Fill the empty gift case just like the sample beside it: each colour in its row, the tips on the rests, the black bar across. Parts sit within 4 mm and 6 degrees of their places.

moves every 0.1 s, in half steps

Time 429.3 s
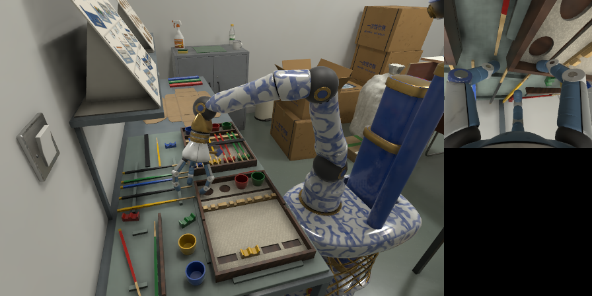C533 R473629398479591463517466407070t500457646i537522645m463521646e564550411

R500508500
R500504500
Rt500499500
R500504498
Rt500498500
hold
R502504500
R510502502t500498501
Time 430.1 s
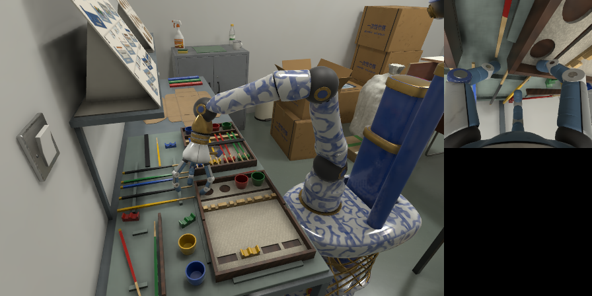C533 R473630399479591464517467407069t500458645i537522645m463521646e564550411

R522502504t500497501
R532502508
R536502512
R538502512t500496501
R540502512
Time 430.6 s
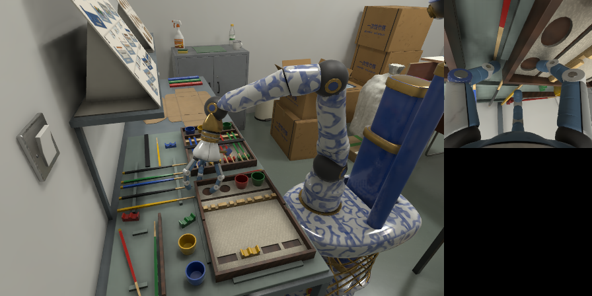C533 R480630401479591463517467407069t500458645i537521645m463521646e571547415

R540502512
R540504512t500496501
R536504510
R528504508
R516504504
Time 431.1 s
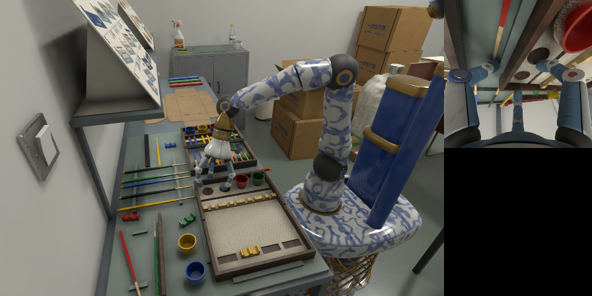C533 R490629404478591464517467407070t500457646i537521645m463521646e579545421

hold
R500502498
R498498498
R498494498
R496492500
